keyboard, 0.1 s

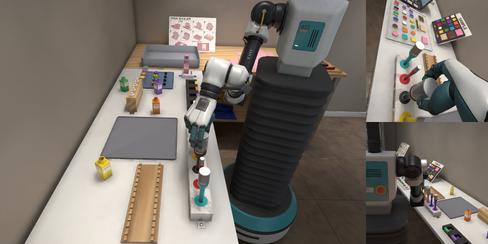R 74 447 545, 0 100 -1, -50 -1 -87, 36, tips 16 21 124, 24 71 125, 6 72 125, -10 43 56, -22 41 51. Base. Camera 620, 2 57 82, 100 -3 0

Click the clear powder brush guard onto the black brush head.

> f4 x15
